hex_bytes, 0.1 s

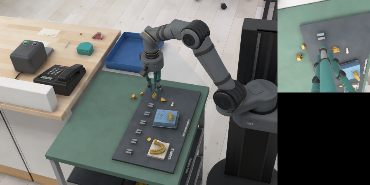R -31 1187 1360, 0 100 0, 97 0 22, 27. Base. Camera 1255, -6 66 75, 100 9 0

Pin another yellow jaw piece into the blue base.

80080081C800800800CA1800800800
